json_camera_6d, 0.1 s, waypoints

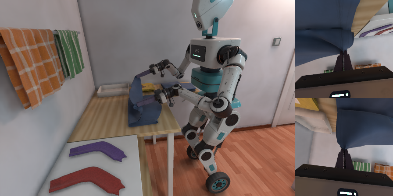R -78 -180 1265, -92 40 -1, 17 38 -91, 4. L -54 39 962, -94 35 -2, 16 38 -91, 4. Base. Camera 1322, -6 -92 -40
{"right": {"position": [-0.078, -0.180, 1.265], "rotation": [0.357, 0.833, 0.422, 0.174, 0.384, -0.907], "gripper": 0.004}, "left": {"position": [-0.054, 0.039, 0.962], "rotation": [0.310, 0.855, 0.416, 0.164, 0.383, -0.909], "gripper": 0.004}, "base": [0.000, 0.000, 0.000]}

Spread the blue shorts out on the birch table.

{"right": {"position": [-0.088, -0.187, 1.264], "rotation": [0.359, 0.832, 0.422, 0.172, 0.386, -0.906], "gripper": 0.000}, "left": {"position": [-0.059, 0.034, 0.961], "rotation": [0.315, 0.853, 0.416, 0.166, 0.382, -0.909], "gripper": 0.000}, "base": [0.001, 0.000, 0.000]}
